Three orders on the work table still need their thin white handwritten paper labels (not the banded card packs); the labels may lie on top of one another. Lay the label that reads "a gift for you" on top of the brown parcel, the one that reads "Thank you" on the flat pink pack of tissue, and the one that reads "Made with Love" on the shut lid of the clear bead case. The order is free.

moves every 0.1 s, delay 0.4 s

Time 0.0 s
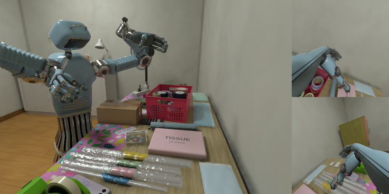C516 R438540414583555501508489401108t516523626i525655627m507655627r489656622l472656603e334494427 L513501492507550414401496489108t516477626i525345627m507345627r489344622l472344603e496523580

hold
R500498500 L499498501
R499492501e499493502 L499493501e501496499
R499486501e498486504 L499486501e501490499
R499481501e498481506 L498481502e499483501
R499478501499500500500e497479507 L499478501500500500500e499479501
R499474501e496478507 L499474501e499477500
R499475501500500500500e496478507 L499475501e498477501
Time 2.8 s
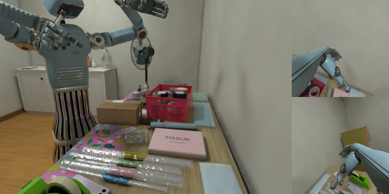C516 R438495414584555501508488401108t516523626i525655627m507655627r489656622l472656603e329451436 L512455492507550414401496489108t516477626i525345627m507345627r489344622l472344603e492475584

hold
hold
L500499500
Ri498500500m499488502r500496501
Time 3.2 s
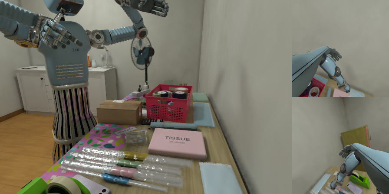C516 R439495413584555501508489401108t516523626i525655627m507655627r489656622l472656603e329451436 L513455491507550414401496489108t516477626i525345627m507345627r489344622l472344603e493475584

Ri495500500m498454497r499466504l501485510
Ri493500500m499429478r500426486l505444515
Ri493500500m501433462r501418459l508413490
Ri496500500m502459459r502445452l507425456
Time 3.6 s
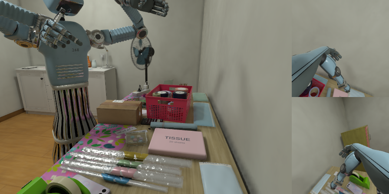C516 R439494414584555501508489401108t516523626i525655627m506653628r489655623l472656603e329451436 L513455492507550414401496489108t516477626i525345627m507345627r489344622l472344603e493475584

Rr502478463l502460449
Rr501495488l501491470
Rm500498496r500499497l501499488
Rr500499497l501500494
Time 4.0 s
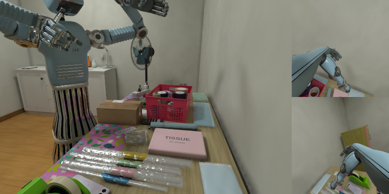C516 R439494414584555501508489401076t516522627i517655627m506574594r489568589l479569598e329451436 L513455492507550414401496489108t516477626i525345627m507345627r489344622l472344603e493475584

Rr500499497
R496500500t500507500i500491500r500500497
R484503498499497501500t500509502i500488500
R471507495498495502500t500511500i500488500e463502507
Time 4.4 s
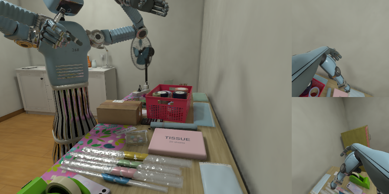C516 R439494414584555501508489401072t516523627i516655627m507569582r490563575l479560565e329451436 L513455492507550414401496489108t516477626i525345627m507345627r489344622l472344603e493475584

R459510493497492502500t500510500i500488500e449504513
R454511493496490503500t500512500i500488500r500500499l501500500e440507519
R451514493495488504500t500508500i500495500e436513525
R450517495495487504500t500506499i500496500e436522529
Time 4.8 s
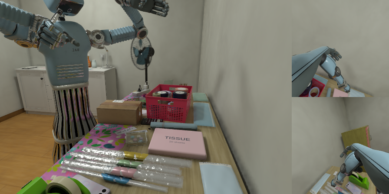C516 R432496413583556503512488401058t516531628i516644627m507569581r490563572l479561563e321451437 L513455492507550414401496489108t516477626i525345627m507345627r489344622l472344603e493475584

R450520497495487505500t500505498
R452523500495487505500t500504500
R457528505495486504500t500502500i500497500m500500499r500500499l501500499e455540534
R466534511495485504500t500501500i500499500m501500500l501500500e467539528
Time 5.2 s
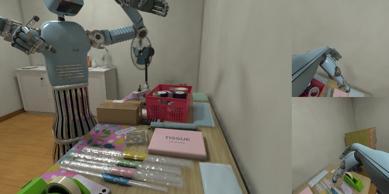C516 R414501411579560512527483405045t516540628i516634627m507569581r490563572l479561563e301455444 L513455492507550414401496490108t516477626i525345627m507345627r489344622l472344603e493475584

R482539519494485504500t500502500e480535516
R497542524494486505500e494532502
R514540528494486505500
R523537528494486506500m500499500
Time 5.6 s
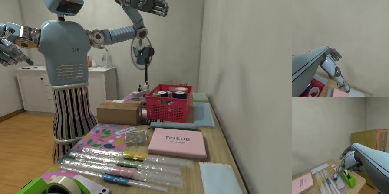C516 R392515414570567523550477416039t516544628i517631627m507569581r491563572l479561562e275474462 L512455492507550414401496490108t516477626i525345627m507345627r489344622l472344603e493475584

R527531525494487505500
R527526522494488505500t499500500
R529525522494489505500e524516470 Le500499500
R532525522494489505500e527520470
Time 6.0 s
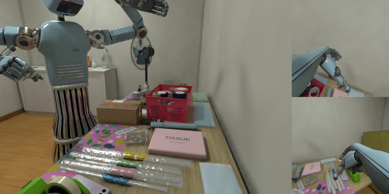C516 R395530424561574529566474429038t517546628i517631627m507569582r491563572l480561562e274485461 L512455492507550414401496489108t516477626i525345627m507345627r489344622l472344603e493475584

R536526523494488505500
R538526523493487506500
R540526523492487506500
R540526523492488506500
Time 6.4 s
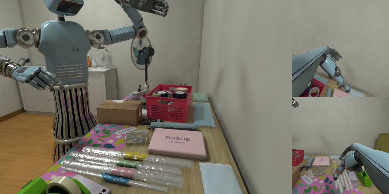C516 R409544436549581532581472448038t517545628i517631627m507569582r491563572l480561562e286495445 L512455492507550414401496489108t516477626i525345627m507345627r489344622l472344603e493475584

R541526522492488506500
R542526522492489506500
R542526522492489506500e563506481
R542526522492489506500e565501485
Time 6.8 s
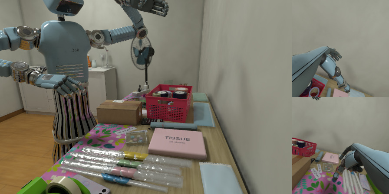C516 R426556446536588531591474468038t516545628i517631627m507569582r491563572l480561562e305503431 L513455492508550414401496489108t516477626i525345627m507345627r489344622l472344603e493475584

R543526520492490506500
R543526521492490507500
R543525521492490507500
R543525520492490506500
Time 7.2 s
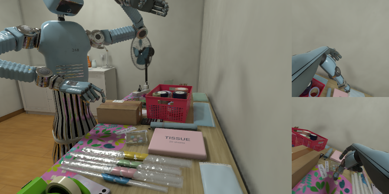C516 R442566454524593527597479486038t516545628i517631627m507569582r491563572l480561562e325506424 L513455492508550414401496489108t516477626i525345627m507345627r489344622l472344603e493475584

R541524519492491506500
R537522517493492506500
R532519515494494505500
R526516512495495504500
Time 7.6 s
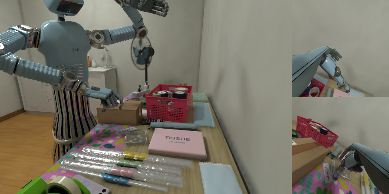C516 R463579464510598517599489507038t516545628i517631627m507569582r491563572l480561562e362505422 L513455492508550414401496489108t516477626i525345627m507345627r489344622l472344603e493475584

R517510507497497502500
R507503503499499501500
hold
hold
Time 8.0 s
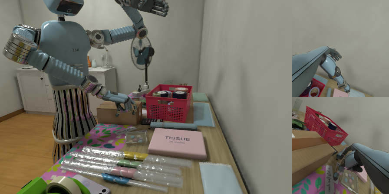C516 R476587470501600509598498518038t516545628i517631627m507569582r491563572l480561562e380502428 L513455492508550414401496489108t516477626i525345627m507345627r489344622l472344603e493475584

hold
R500511500
R499523499
R499530500500499499500
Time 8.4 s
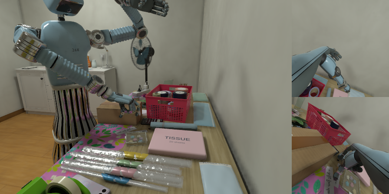C516 R478589471499600507598500520038t516545628i517631627m507569582r491563572l480561562e388500432 L513455492507550414401496489108t516477626i525345627m507345627r489344622l472344603e493475584

R499530499
R499526500
R499520499
R499514500
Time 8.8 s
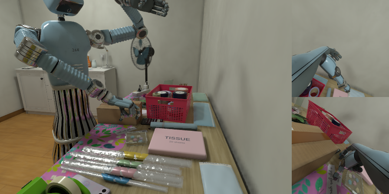C516 R478597471499600507598499521038t516545628i517631627m507569582r491563572l480561562e387508434 L513455492507550414401496489108t516477626i525345627m507345627r489344622l472344603e493475584

R500509500
R500506500
R500504500
R499506500
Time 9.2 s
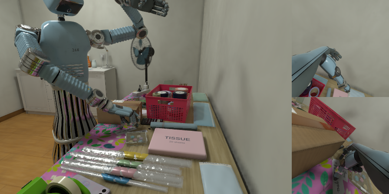C516 R478607471499600507598499521038t516545628i517631627m507569582r491563572l480561562e386516437 L513455492507550414401496489108t516477626i525345627m507345627r489344622l472344603e493475584

hold
R499506500i500501500
Rt499502500
hold
